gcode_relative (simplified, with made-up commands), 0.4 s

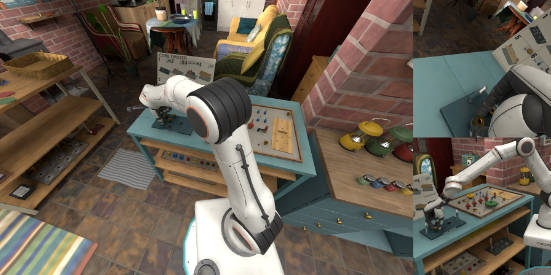R 658 362 48, 1 -1 -100, 99 15 1, 5, tips 22 49 176, 22 87 178, 10 63 92, -14 60 82, -31 58 74. Base. Head -6 51. Camera 17 150 645, 62 -6 -78, -10 -100 0

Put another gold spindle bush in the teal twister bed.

G91 G1 X-0.2 Y0.0 Z-6.9 A0.0 B0.0 C0.0 S0.0
